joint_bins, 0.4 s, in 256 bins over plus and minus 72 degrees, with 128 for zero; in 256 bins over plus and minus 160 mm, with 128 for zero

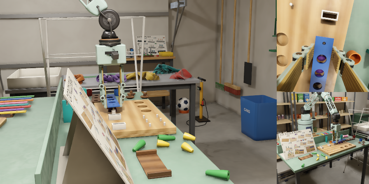R joints 4 55 84 0 40 -94, 930 -60 77, 1 0 -100, -100 0 -1, 51. Torso joints 229. Base. Camera 782 -1412 396, 18 96 -20, 98 -19 -2

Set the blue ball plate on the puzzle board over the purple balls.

128 130 128 128 126 128 59 128 128 128 128
